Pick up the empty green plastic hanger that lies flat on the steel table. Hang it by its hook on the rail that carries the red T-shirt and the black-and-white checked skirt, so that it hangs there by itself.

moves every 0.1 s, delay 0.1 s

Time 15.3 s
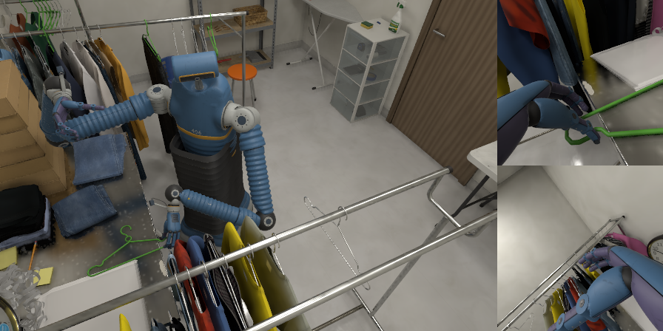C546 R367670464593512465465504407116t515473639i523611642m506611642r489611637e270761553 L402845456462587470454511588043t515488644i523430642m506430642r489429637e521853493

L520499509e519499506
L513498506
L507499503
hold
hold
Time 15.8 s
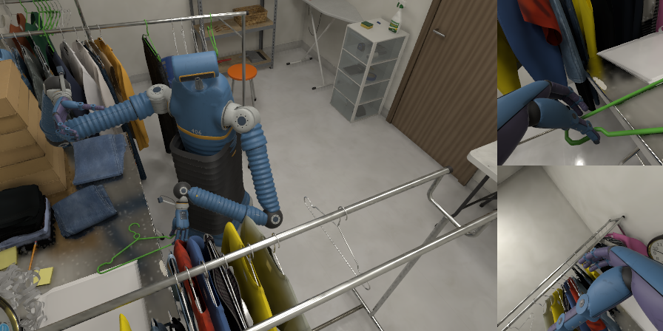C546 R367670464593512465465504407116t515473639i523611642m506611642r489611637e270761553 L409845459462587470454511588043t515488644i523430642m506430642r489429637e531853496

L498499500500499499500t500502499i500498500m500498500r501497500
L496499500500498497500t500507499i500494500m500494500r501494500
L494503499499497496500t500508499i500493500m500493500r500492500
L493507499499497495500
L493512500500497494500
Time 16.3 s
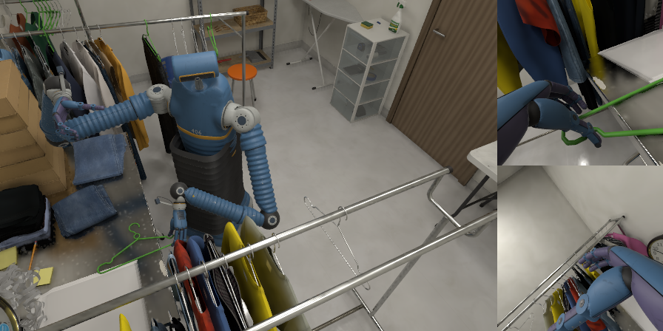C546 R367670464593512465465504407116t515473639i523611642m506611642r489611637e270761553 L407847458468589468452514586057t515495643i523423642m506423642r489422637e525853494

L493513500500497495500t500501500m500499500
L495511500499497496500e487508506
L497506500499498497500e489513512
L499503500e493510510
hold
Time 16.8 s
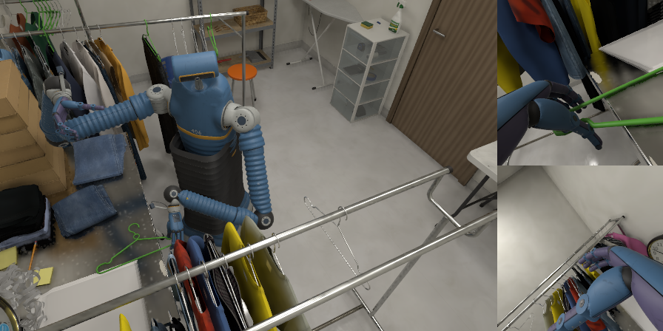C546 R367670464593512465465504407116t515473639i523611642m506611642r489611637e270761553 L405852458476591466449518584058t515496643i523422642m506422642r489421637e519857497

hold
hold
Lt500497500i500503500m500503500r500503500
Lt500495500i500505500m500505500r500505500
Li500505500m500505500r500505500
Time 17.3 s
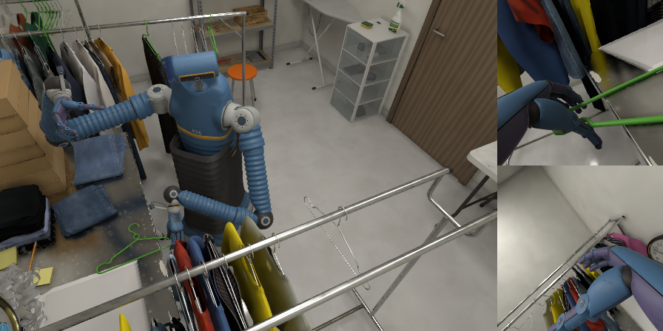C546 R367670464593512465465504407116t515473639i523611642m506611642r489611637e270761553 L405852458476591466449518584055t515494644i523424642m506424642r489423637e519857497

Lt500495500i500505500m500505500r500505500
Lt500495500i500505500m500505500r500505500
Lt500495500i500501500m500505500r500505500
Lt500501500i500499500m500505500r500505500
Lm500505500r500505500
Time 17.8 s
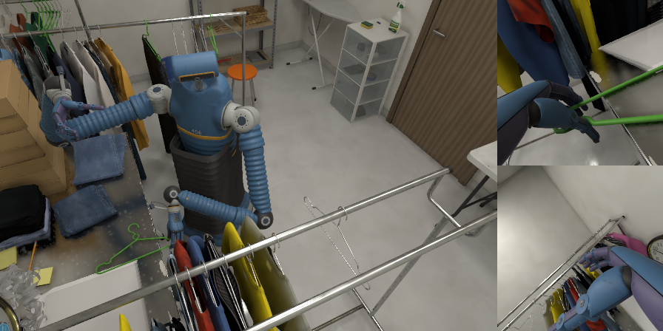C546 R367670464593512465465504407116t515473639i523611642m506611642r489611637e270761553 L405852458476591466449518584040t515485644i523428642m506432642r489431637e519857497

Lm500505500r500505500
Lm500505500r500505500
Lm500505500r500505500
Lm500505500r500505500
Lm500505500r500499500
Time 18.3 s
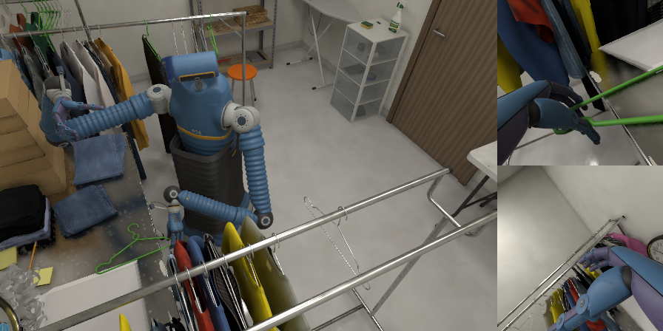C546 R367670464593512465465504407116t515473639i523611642m506611642r489611637e270761553 L405852458476591466449518584039t515488644i523428642m506440642r489439637e519857497

Lm500505500r500499500
Li500501500m501500500r500501500
Lt500486501i499507498m500502498r500502499
Lt501473501i499514496m500506497r500503499
Lt501464499i498517495m499509496r500505498
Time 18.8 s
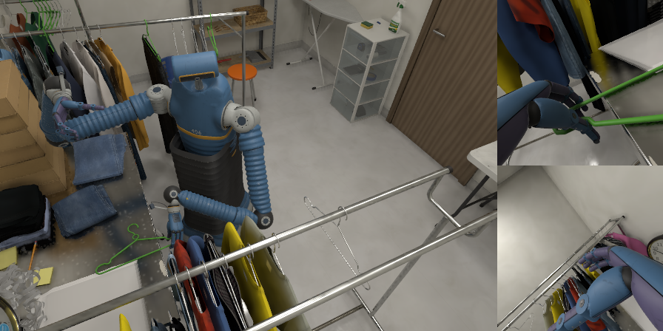C546 R367670464593512465465504407116t515473639i523611642m506611642r489611637e270761553 L405852458476591466449518584030t515482645i523431641m506443641r489439637e519857497

L501496501t501470499m499510496
L501493500500501501500t501472497i499517495m500513495r501506498
L503486499501502502500i499517496
L505479498502503504500t500474497
L508474497504505506500m499511496
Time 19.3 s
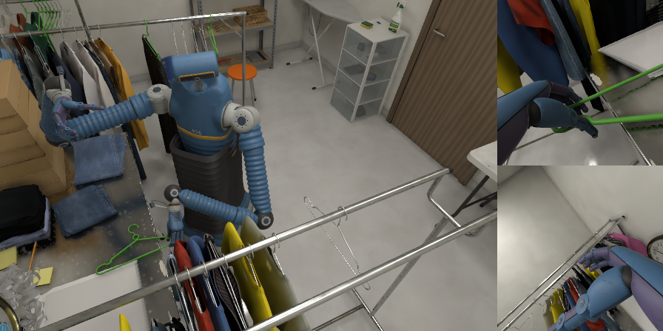C546 R367670464593512465465504407116t515473639i523611642m506611642r489611637e270761553 L405849458474591468451516585023t515478646i523434640m506446641r490442636e519857497

L511473497506507508500e516495498
L516475497507508510500
L520480499509509512500
L523485502510509513500
L526489504511508513500t503473497m500509497r500502500
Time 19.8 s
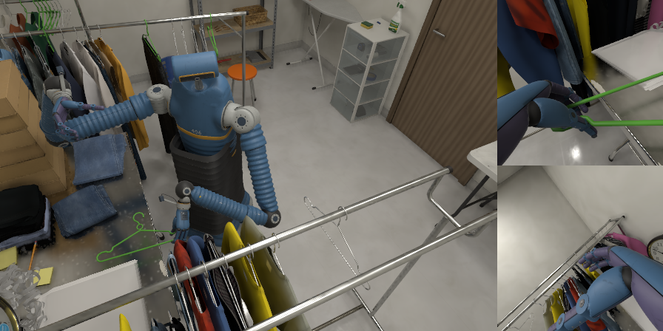C546 R367670464593512465465504407116t515473639i523611642m506611642r489611637e270761553 L411837458455588485462497592022t514477646i522434641m506447640r490443636e529855498

L528492506511508513500e541499522
L529493507511508513500e544498524
L531494508511508513500e544497527
L532495509512508513500e545495530
L535495510512508513500
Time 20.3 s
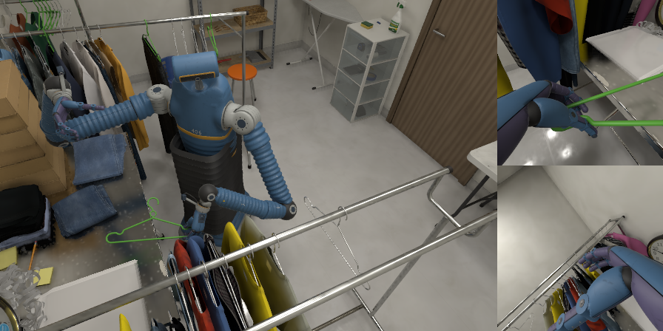C546 R367670464593512465465504407116t515473639i523611642m506611642r489611637e270761553 L425833462435575510480470593022t515477646i522433641m506446641r490444636e550855510

L538494511511508513500
L542493513510508513500
L545492514510508513500
L547491515509507513500e543486548
L549489516508506513500e537489552
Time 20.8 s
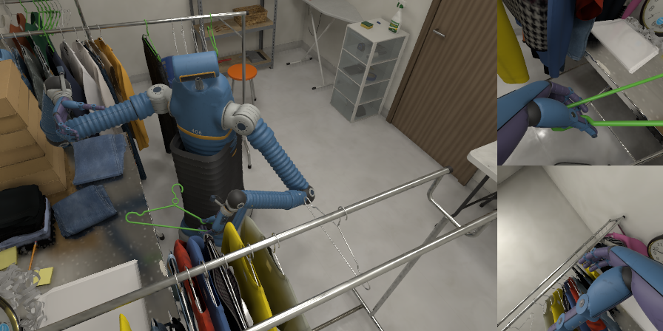C546 R368670464593512465465504407116t515473639i523611642m506611642r489611637e270761553 L446829470423554533503451587022t515477646i522433641m506447641r490444636e577849531

L550487517507504512500e529492555
L550485517506502511500e521496555
L549484517505501511500e513500556
L548483517504499511500m500508497r500501501e506504556
L545483517503498510500e500506551
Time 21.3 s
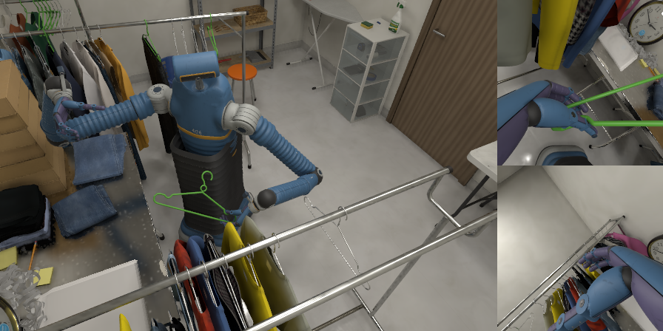C546 R368670464593512465465504407116t515473639i523611642m506611642r489611637e270761553 L472821479415533541518444581022t515477646i522433641m506447641r490444636e591845561

L539485516503498508500e496507542
L529487512502498506500r500503499e494506530
L519490508501499504500
L510495505501500502500
L504498503
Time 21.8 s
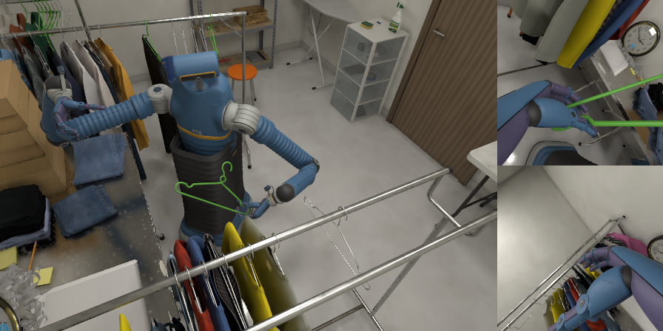C546 R368670464593512465465504407116t515473639i523611642m506611642r489611637e270761553 L489814485410521538521444580022t515477646i522433641m506446641r490444637e590847582

hold
R499498502
hold
hold
L500498501
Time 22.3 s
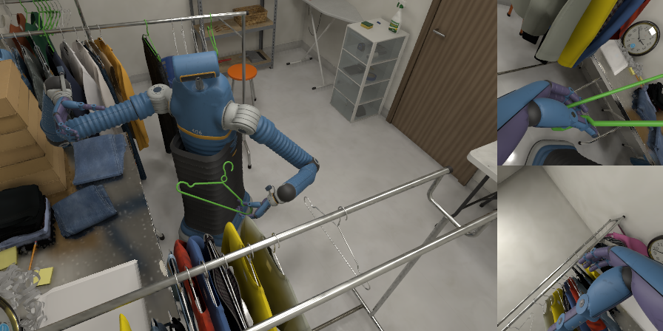C546 R368670464593512465465504407116t515473639i523611642m506611642r489611637e270761553 L489814485410521539521444580022t515477646i522433641m506446641r490444637e590848583

L499498501i499515496m499507498r500502500
L498498501
hold
hold
hold
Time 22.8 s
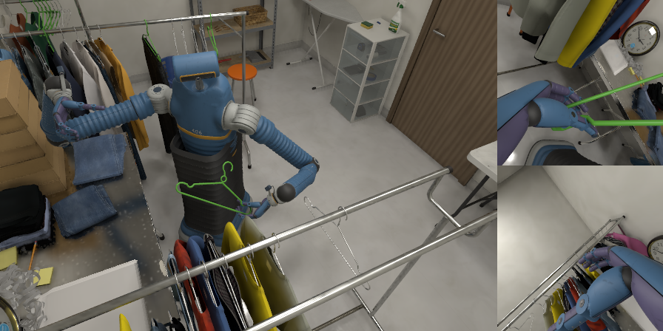C546 R368670464593512465465504407116t515473639i523611642m506611642r489611637e270761553 L489814485410521539521444580022t515477646i523433641m505446641r489444637e590848582

L506496503500498501500
L514493505500497503500
L525489509500495505500
L535486512501493507500
L543483515501492509500
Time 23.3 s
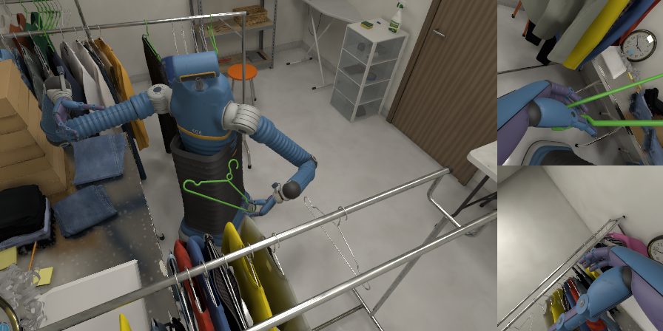C546 R368670464593512465465504407116t515473639i523611642m506611642r489611637e270761553 L497810487407516533519444581022t515477646i523433641m505446641r489444637e588849589

L548482516501491510500
L550481516501491510500i499516497r500501500
L550481516501491510500e480507532
L549481515502490510500
L550482514502489510500
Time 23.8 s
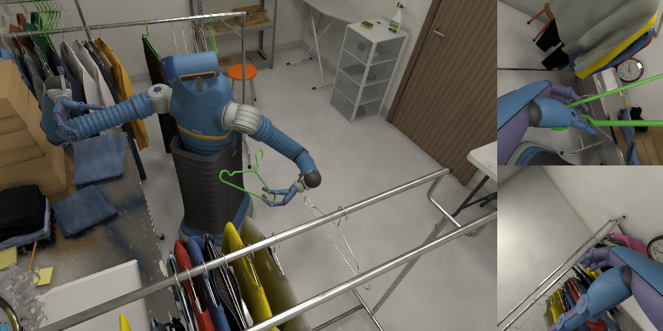C546 R368670464593512465465504407116t515473639i523611642m506611642r489611637e270762553 L522801495401499517514446583022t515476646i523432642m505446641r489444638e579852610

L551482514503488510500
L551483513504488510500
L551483511505487510500
L551484510505486510500
L549485509506486510500
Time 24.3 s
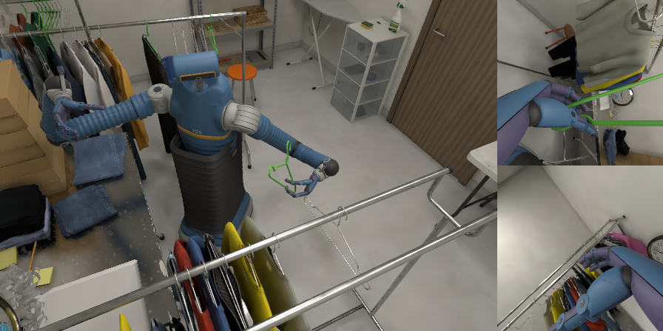C546 R368670464593512465465504407116t515473639i523611642m506611642r489611637e270762553 L549791500402482492505441581022t515476646i523432642m505446641r489443638e573851624

L547486506507487510500m500506498
L543488499509488508500
L540490491511488507500e515484505
L536492484513489506500
L533494480514490505500
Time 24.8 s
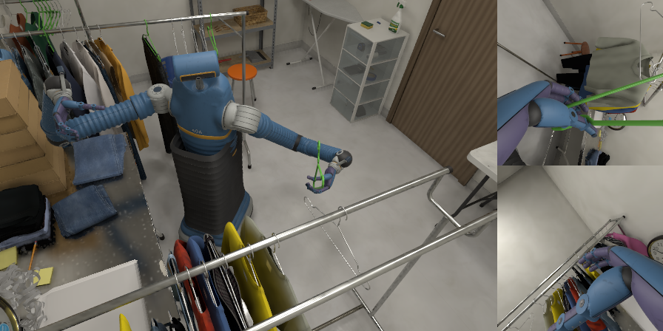C546 R368670464593512465465504407116t515473639i523611642m506611642r489611637e270762553 L573785497410472466496429570022t515476646i523432642m505446642r489443638e575845631

L531494478515490504500
L531494477515490504500
L528492474516490504500
L525490470516490504500
L521488465516491503500e536461480
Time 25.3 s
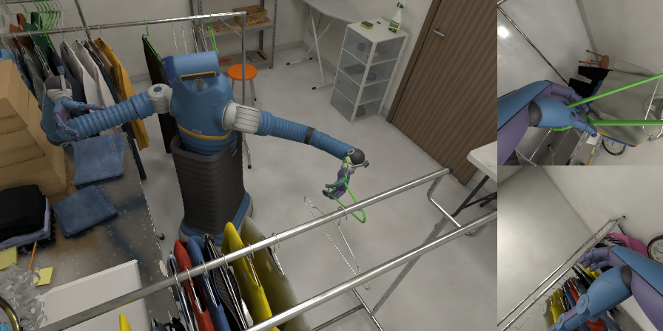C546 R368670464593512465465504407116t515473639i523611642m506611642r489611637e270762553 L591783483420478444492412546022t515476646i523432642m505446642r489443638e592829630

L518486461516491502500e533472465
L517485458516491501500e531476458
L515485457516492501500e527482451
L512483457514492501500e525479451
L509482457512492501500e524472457
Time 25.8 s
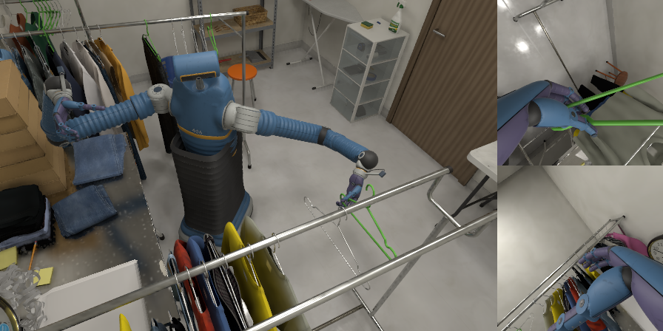C546 R368670464593512465465504407116t515473639i523611642m506611642r489611637e270762553 L601777460430494428491402517022t515476646i523432642m505446642r489443638e609813612

L504482458509493500500e522468462
L499480460506494500500e516478458
L495479465504495499500e509491457
L492478470502496499500
L489475478501496499500
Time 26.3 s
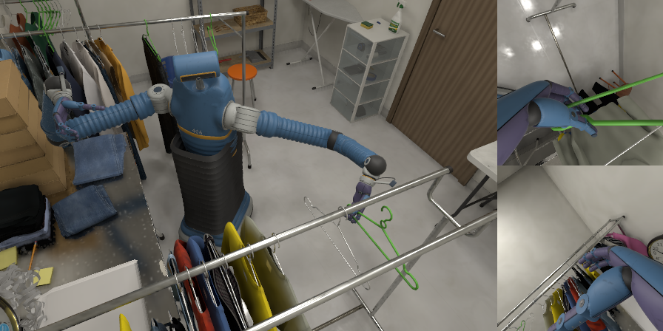C546 R368670464593512465465504407116t515473639i523611642m506611642r489611637e270762553 L602768436439504421490401502022t515476646i523432642m505446642r489443638e619801586

L486474486501497499500i498516496m500506499r500501500
L485473494501499500500
L485473499502500500500
L485473503502500500500
L485473505502500501500
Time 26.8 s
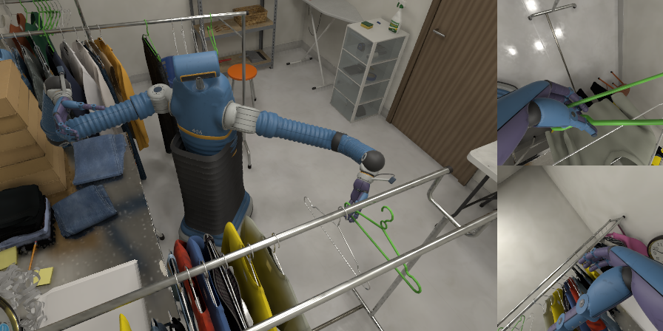C546 R368670464593512465465504407116t515473639i523611642m506611642r489611637e270762553 L596756432441507420490401499023t515476646i523432642m505445643r489443638e622795578

L486474506502500501500e503488490
L488477505502501500500e503489491
L491483504501501500500e502491492
L494488503
hold
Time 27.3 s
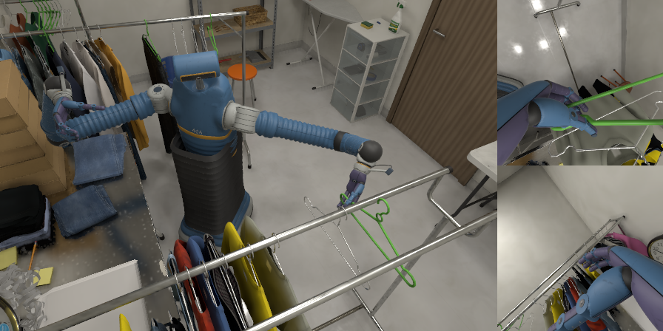C546 R368670464593512465465504407116t515473639i523611642m506611642r489611637e270762553 L590746434440509420491401495023t515476646i523432642m505445643r489443638e623790573

L498496502500500500500
hold
hold
hold
hold
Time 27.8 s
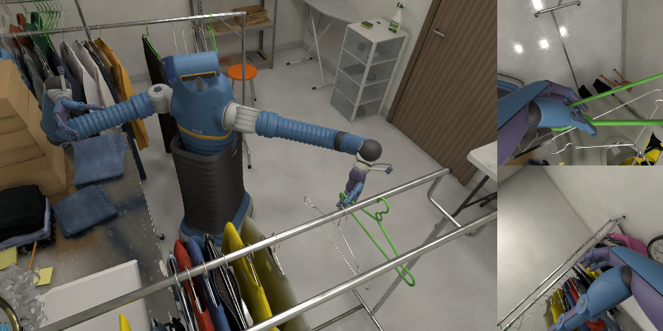C546 R368670464593512465465504407116t515473639i523611642m506611642r489611637e270762553 L589745434440509420491401495023t515476646i523432642m505445643r489443638e623789573

Lm500508496r500501500
hold
hold
L498498505t501473497m500506498r500501500
L496497509
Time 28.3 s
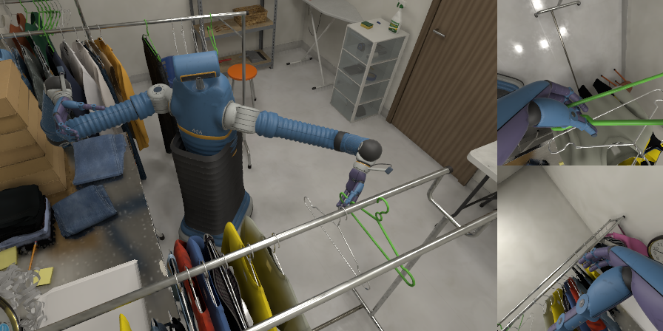C546 R368670464593512465465504407116t515473639i523611642m506611642r489611637e270762553 L589745434440509420491401495022t515476646i523432642m505446642r489443638e623789573

L495497513
L494497515
L494499515
L493501513
L495504511
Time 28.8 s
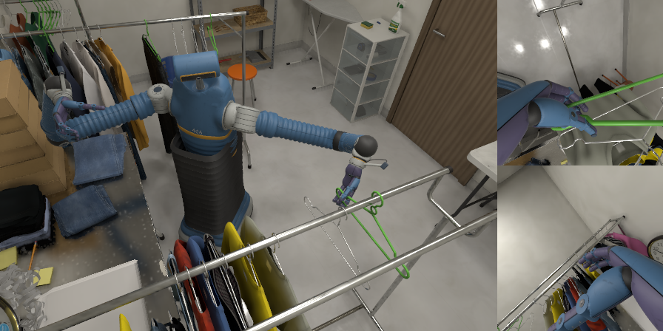C546 R368670464593512465465504407116t515473639i523611642m506611642r489611637e270762553 L587746440441509420491401495022t514476646i523432642m505445642r489442638e622792576

L496505509
L497506507500501500500i499515497r500500499
L497507506
L497508507500500500500r500502499
L496507508501500501500
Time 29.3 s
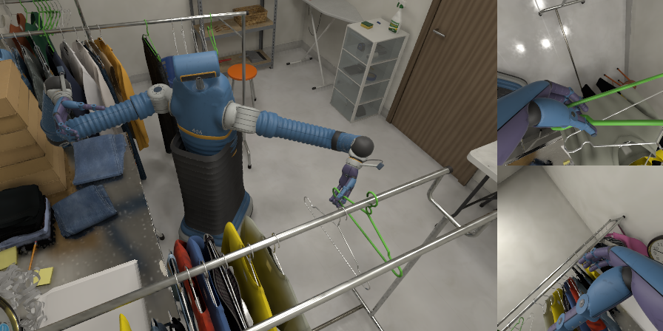C546 R368670464593512465465504407116t515473639i523611642m506611642r489611637e270762553 L585750444440510421491401495022t515475646i523431642m505445642r489442638e621795580

L494502509503500504500
L492498509505500506500
L493497508505500505500e502494502
L496498506504500503500e502494503
L498498504e501497501
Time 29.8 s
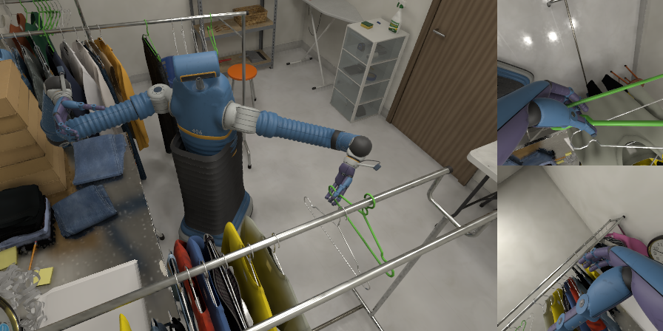C546 R368670464593512465465504407116t515473639i523611642m506611642r489611637e270762553 L582752448440511421499401487022t514475646i523431642m505445642r489443637e621795583

Le500500499
hold
hold
L500499500t502480498i499512497m500505498
L500499499t501493500i500504500m500502500r500501500
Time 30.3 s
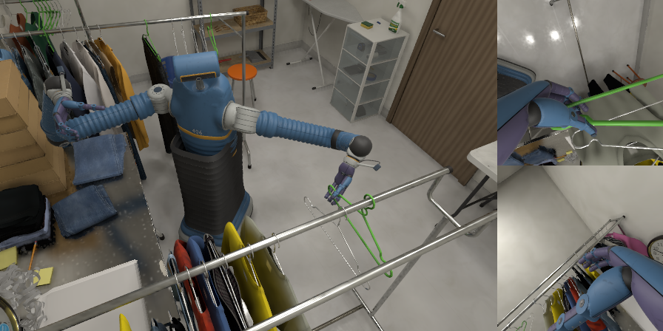C546 R368670464593512465465504407116t515473639i523611642m506611642r489611637e270762553 L582752448440511421499401487022t514475646i523431642m505445642r489443637e621795583

Lt500500501i500500501m500499500r500499500
Lt500500501i500499500
Lt500500499r500498500
Lt500500499i500500499m500499499
Lt500502500i500498500m500497500r500497500
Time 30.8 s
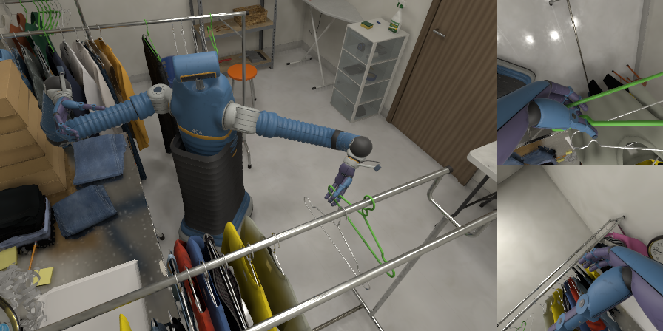C546 R368670464593512465465504407116t515473639i523611642m506611642r489611637e270762553 L582752447439511421499401487028t514479646i523429642m505443642r489441638e621795582

Lt500506500i500494500m500491500r500492500
L500499502t501513499i499490500m500484500r500486500
L500501503t501515498i500490500m500483500r501484500
L501502507t500513498i500491500m500485500r501487500
L501502511t500511498i500491500m500488500r500488500
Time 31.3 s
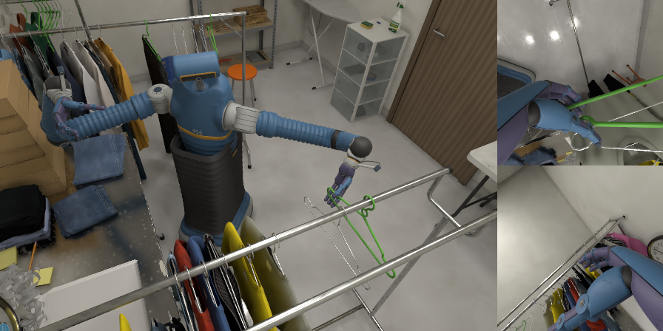C546 R368670464593512465465504407116t515473639i523611642m506611642r489611637e270762553 L582753448439511421499401487058t515494644i523417642m505425642r489424638e621795583

L503502517t500510498i500491500m500490500r500490500
L503502522t500506498i500495500
L501501528i500499500
L498499534i500502500
L494498540
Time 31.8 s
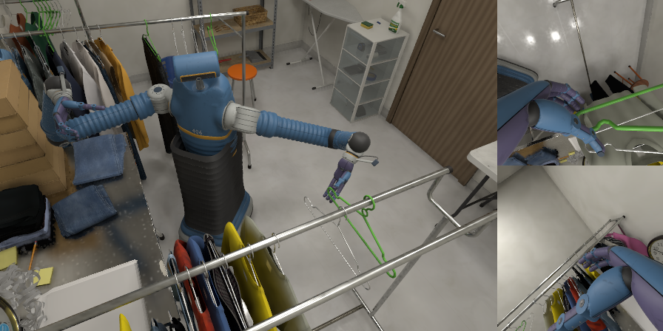C546 R368670464593512465465504407116t515473639i523611642m506611642r489611637e270762553 L583755458440511421499401487079t515504642i523408642m506413642r490412638e619801590

L490498544i500503500
L488498546e488514530
L487498546i500502500
L488498541
L489499533
